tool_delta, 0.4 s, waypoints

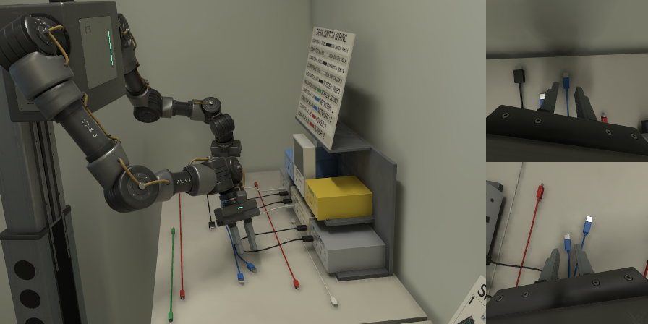R -19 629 1275, 23 91 -35, -83 0 -55, 29. L -82 630 1990, 7 91 42, 99 0 -17, 31. Base. Camera 1486, -1 29 96, 100 5 0

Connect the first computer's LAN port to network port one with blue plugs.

R489498542494500513497 L489500542502500497500 B500500500
